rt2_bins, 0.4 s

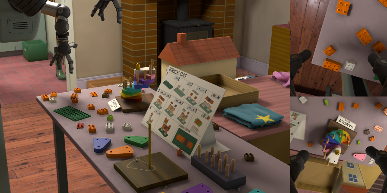R 482 -9 468, 0 0 -100, -36 93 0, 93, tips 0 -58 145, 23 102 129, 0 52 147, -23 102 129. L 346 362 153, 0 -1 -100, 32 -95 1, 93, tips 0 58 146, 23 -103 129, 0 -52 147, -23 -103 129. Base. Camera -237 -1872 757, 41 85 -32, 90 -44 -1

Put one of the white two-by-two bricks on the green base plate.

0 124 89 66 130 129 205 119 128 135 129 128 128 128 128 120 128 128 128 128 93 95 119 131 130 210 120 128 120 128 128 128 128 128 136 128 128 128 128 128 128 128
